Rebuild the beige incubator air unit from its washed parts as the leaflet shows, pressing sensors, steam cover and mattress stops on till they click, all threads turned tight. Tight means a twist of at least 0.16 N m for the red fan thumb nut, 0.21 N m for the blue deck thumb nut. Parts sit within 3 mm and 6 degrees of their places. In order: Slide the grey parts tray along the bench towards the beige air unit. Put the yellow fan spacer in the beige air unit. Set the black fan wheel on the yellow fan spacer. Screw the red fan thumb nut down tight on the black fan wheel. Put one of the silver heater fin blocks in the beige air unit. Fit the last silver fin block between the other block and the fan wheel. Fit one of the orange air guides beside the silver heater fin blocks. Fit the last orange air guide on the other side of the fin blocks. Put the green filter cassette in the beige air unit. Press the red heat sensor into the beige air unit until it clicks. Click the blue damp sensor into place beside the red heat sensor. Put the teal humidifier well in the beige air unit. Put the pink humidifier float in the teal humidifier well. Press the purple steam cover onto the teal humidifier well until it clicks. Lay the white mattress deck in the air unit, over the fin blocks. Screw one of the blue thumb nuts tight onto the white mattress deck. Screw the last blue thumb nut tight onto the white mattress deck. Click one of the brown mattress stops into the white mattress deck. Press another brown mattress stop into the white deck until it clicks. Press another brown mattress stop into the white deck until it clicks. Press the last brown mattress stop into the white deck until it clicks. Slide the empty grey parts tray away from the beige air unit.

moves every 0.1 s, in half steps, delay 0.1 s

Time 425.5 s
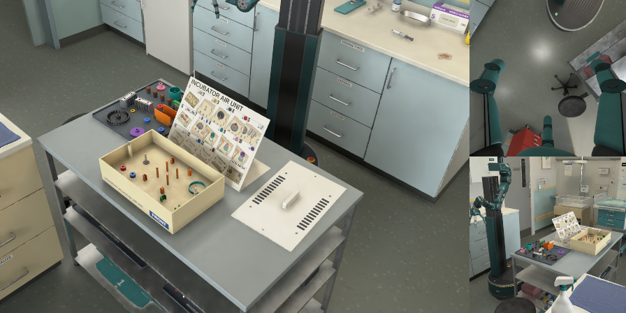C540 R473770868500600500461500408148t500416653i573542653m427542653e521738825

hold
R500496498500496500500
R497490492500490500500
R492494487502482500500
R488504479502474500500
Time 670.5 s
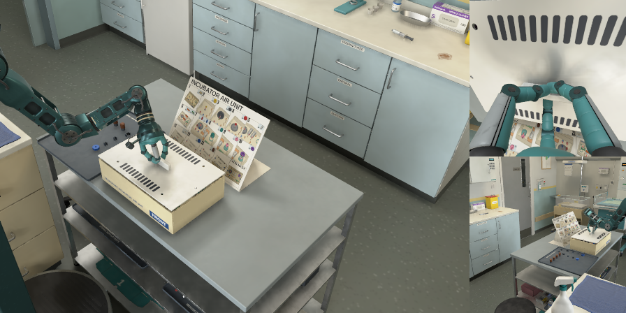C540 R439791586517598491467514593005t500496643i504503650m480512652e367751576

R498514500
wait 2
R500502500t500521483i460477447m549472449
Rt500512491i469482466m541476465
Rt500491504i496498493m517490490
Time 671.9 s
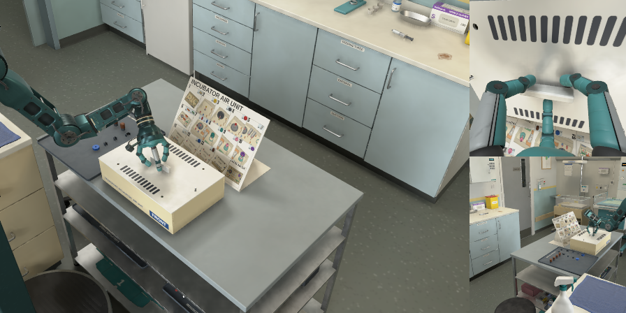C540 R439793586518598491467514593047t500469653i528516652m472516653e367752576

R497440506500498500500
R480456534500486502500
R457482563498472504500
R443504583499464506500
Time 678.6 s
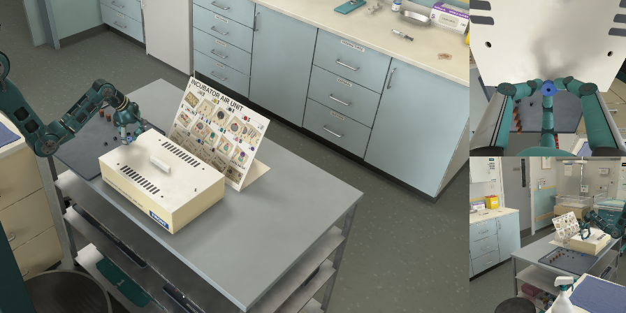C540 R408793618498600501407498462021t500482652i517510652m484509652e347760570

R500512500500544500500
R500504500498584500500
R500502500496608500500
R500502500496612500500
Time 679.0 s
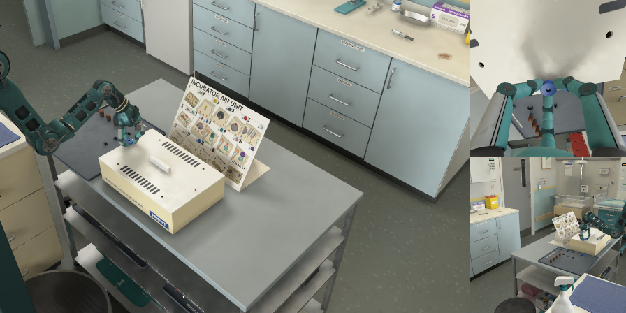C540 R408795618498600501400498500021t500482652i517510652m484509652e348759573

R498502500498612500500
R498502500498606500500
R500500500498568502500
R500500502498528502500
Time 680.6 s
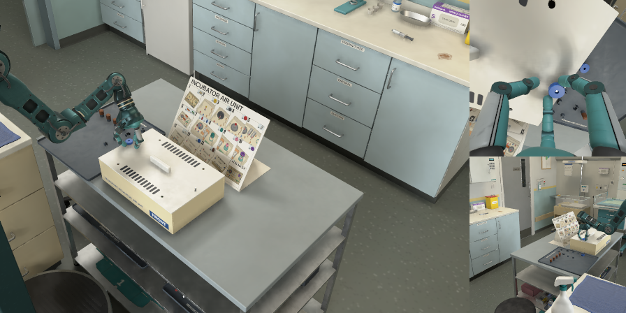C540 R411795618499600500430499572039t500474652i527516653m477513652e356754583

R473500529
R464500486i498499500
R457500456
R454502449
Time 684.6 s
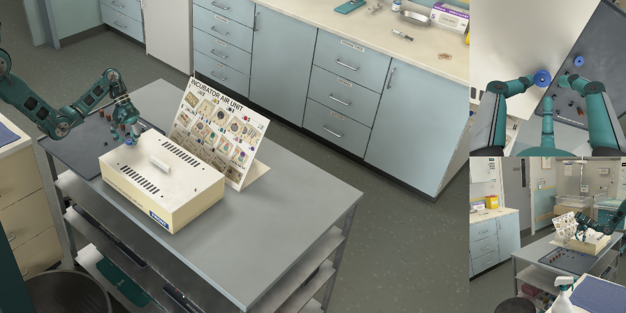C540 R407795622501600500430501571043t500467653i525514652m476514652e354753585

R483500460t500507499
R526500477
R557502488t500501500
R567502489t500499500m502499500
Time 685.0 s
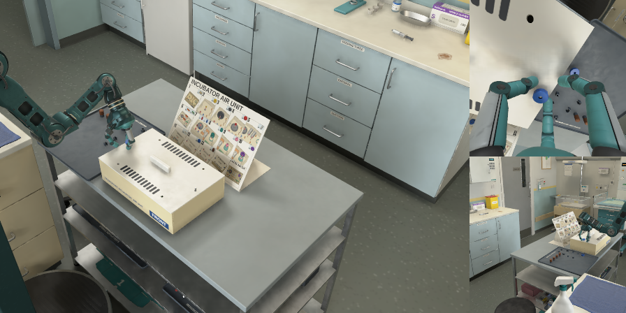C540 R405795615500600500430500571042t500473652i525514652m472516653e351756580

R543502505m505497499
R508500533
R482500556
R477500565
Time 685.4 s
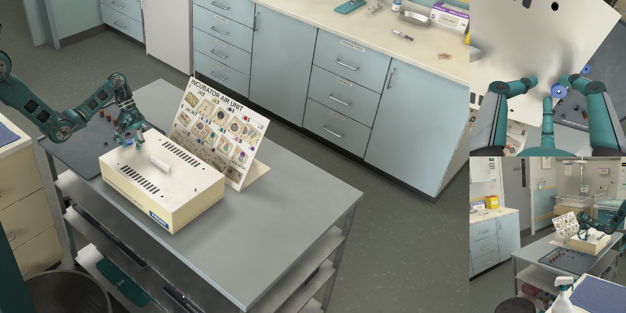C540 R412795617499600500430500572042t500472652i528516653m476514652e356754583

R472502535i495497499m499500500
R465502490
R459502456i499500500
R454502445
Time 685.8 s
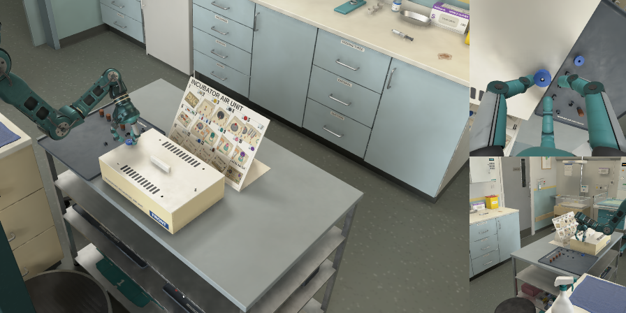C540 R406795621501600500430501571043t500467654i524514652m476514652e353755583

R481500458t500506498
R526500477t500504499
R557502490t500501500
R567502489m502499500
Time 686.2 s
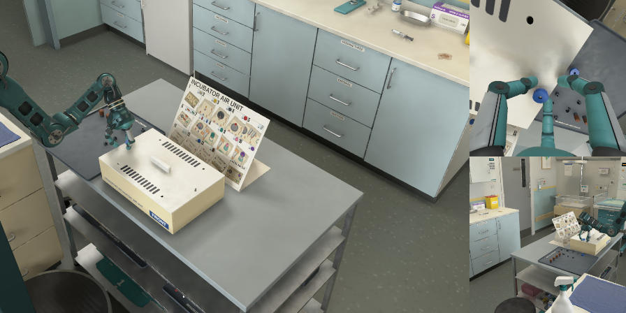C540 R405795615500600500430500571042t500473652i524514652m472516653e351756580

R543502505m505497499
R508500533t500499500
R484500556
R477500565
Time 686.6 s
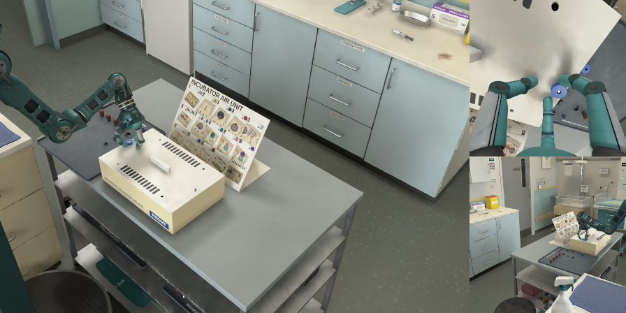C540 R411795619499600500430499571042t500472652i528516653m476514652e356753585

R472502535m499500500
R467502494
R477502474
R483502478
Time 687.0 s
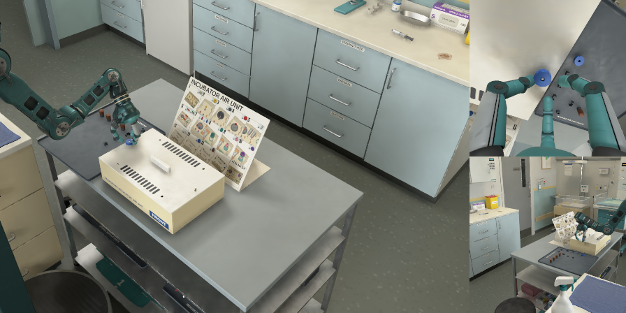C540 R407795622501600500430501571043t500468653i525514653m476514652e354754584

R489500489t500505499
R490500499t500505499
Rt500506499
Rt500507499
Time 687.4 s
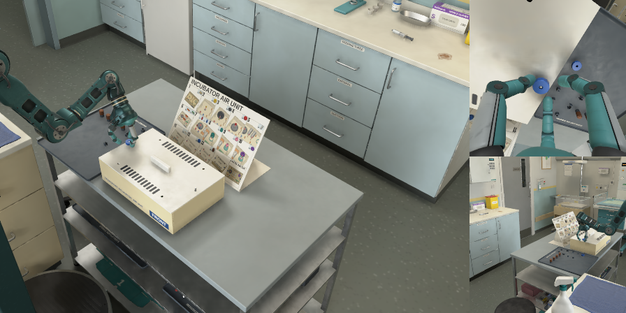C540 R405795620501600500430500572043t500467653i525514653m476514652e353754584

R485502492t500509498
R467502475t500509498
R479502470t500510497
R515500476
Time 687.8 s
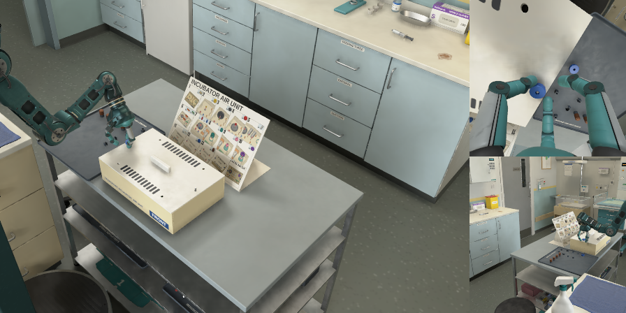C540 R402795617500600500430500571038t500475652i525514653m476514652e350757580

R550500482t500501500
R564500483t500496501
R550502496t500495502
R517502524
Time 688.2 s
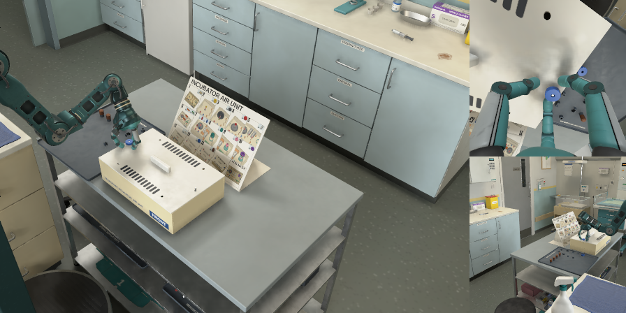C540 R411795614500600500430500571039t500475652i524514653m474515652e354755580

R490500551m502499500
R481500566t500499500m501500500
R475500549
R468502506i497498499
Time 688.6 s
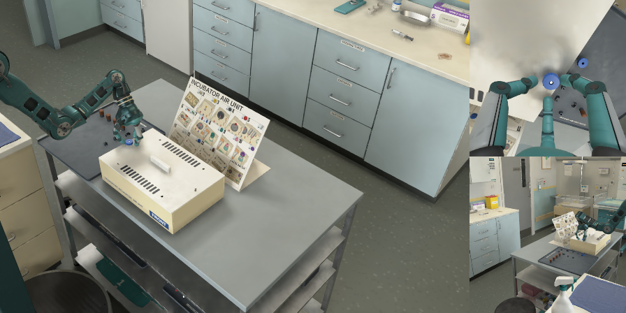C540 R409795624500600500430500571040t500472653i525515653m476514652e356752587

R460502466
R452500449
R469502453
R509502471t500505498
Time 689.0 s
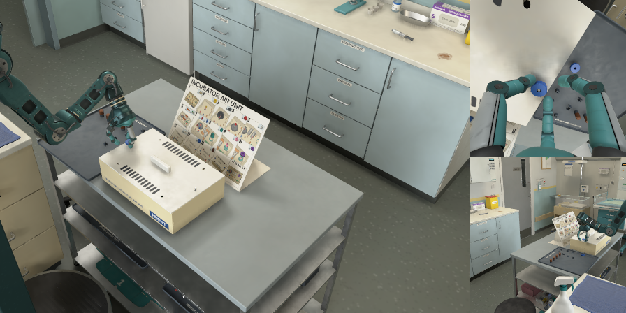C540 R402795616500600500430500571040t500471653i524514652m476514652e350757580

R547500485t500502499
R567502487t500501500
R554502498t500499501
R519502522m504498499
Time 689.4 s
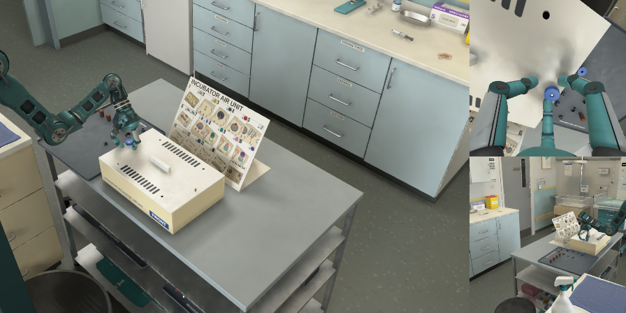C540 R412795615500600500430500571039t500473652i524514652m475514652e355755581

R491500549
R479500567i499500500
R475500551m499500501
R469502508
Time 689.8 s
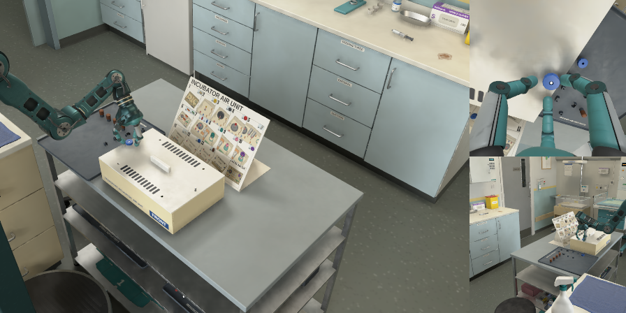C540 R410795623500600500430500571041t500472653i526515653m476514652e357752586

R460502466
R452500447
R468502451t500506498
R509502471t500506498
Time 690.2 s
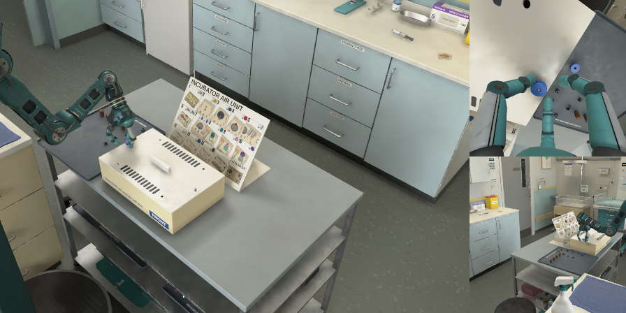C540 R403795616500600500430500571041t500471653i525514652m475514653e350757580

R547500487t500502499
R567502487t500499500m501499499
R554504498
R519502522m504498499
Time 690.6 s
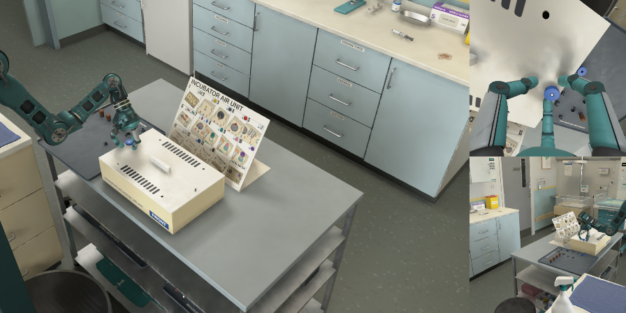C540 R411795615500600500430500571041t500472652i525514652m474515653e354755580

R491500549
R481500566m501500500
R475500551m499500500
R467502508i496498499
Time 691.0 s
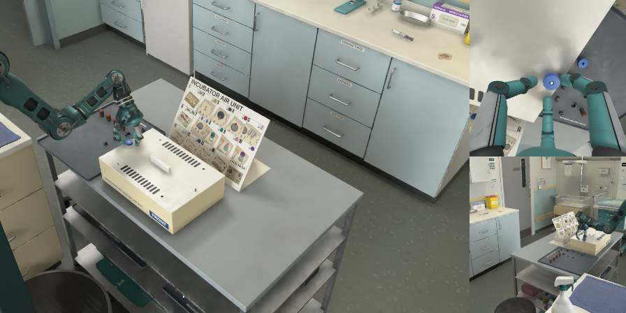C540 R410795623500600500430500571041t500472652i526515653m477514652e357752586

R458502466
R452500449
R469500453t500506499
R511500473t500506499
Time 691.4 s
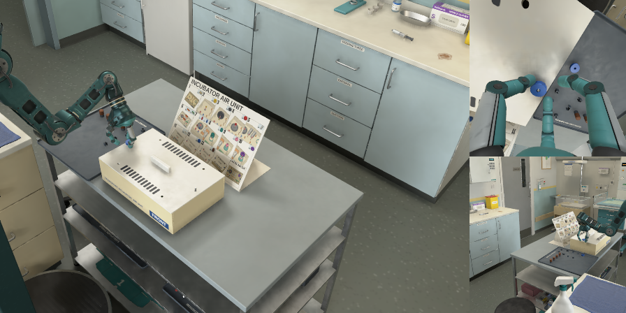C540 R403795618500600500430500571041t500469653i524514652m476514652e351756582

R549500487t500502500
R567502487
R552504498t500499500
R519502524m504498499
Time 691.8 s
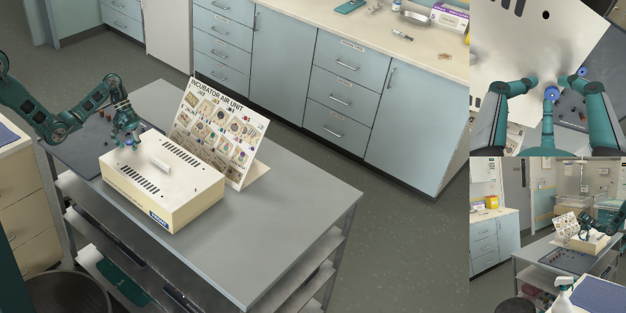C540 R411795615500600500430500571040t500473652i524514652m474515652e354755580

R491500549
R481500566i499500500
R475500551
R467502508i496498499m499501500
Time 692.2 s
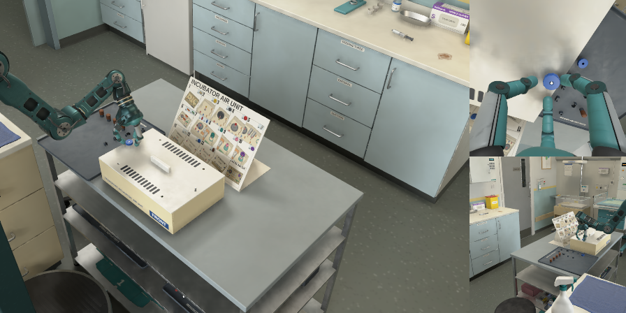C540 R410795623500600500430500571040t500472652i526515653m476514652e357752586

R458502466i499499500
R452500449
R468500451t500506499
R509500471t500506499
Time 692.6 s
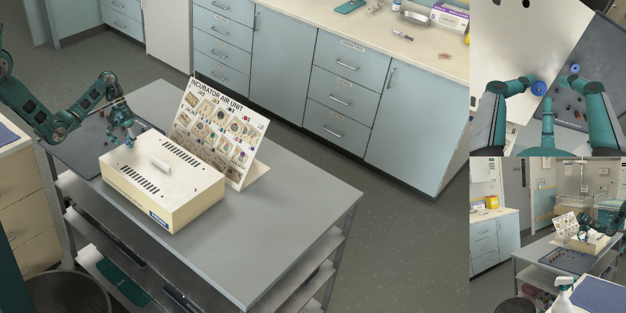C540 R403795618500600500430500571041t500470653i524514652m476514652e351756582

R547500487t500502500
R567504489t500499500
R548502497t500499500m504498499
R500500518m505497500
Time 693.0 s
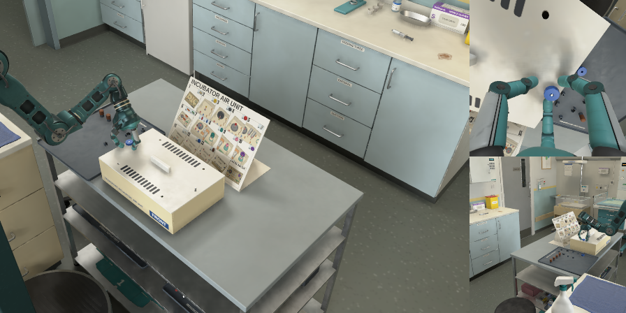C540 R411795615500600500430500571041t500472652i524514652m474515652e354755580

R471500527500476500500m502499500
R474500519500440498500
R489500509500414498500m499500500
R498500504500404500500
